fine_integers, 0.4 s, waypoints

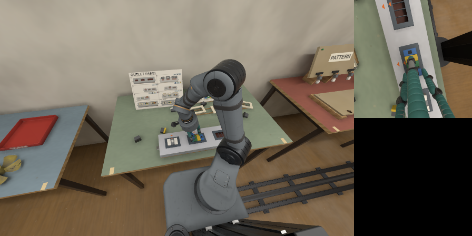R 380 -21 97, 0 -30 -95, -86 -48 15, 52. Base. Camera 15 156 762, 62 -11 -78, -17 -99 0
37997,-2105,9691,24868,-14314,2238,5182,0,0,0

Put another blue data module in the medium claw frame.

37957,-2059,9127,24593,-14309,2452,4666,2,-4,0
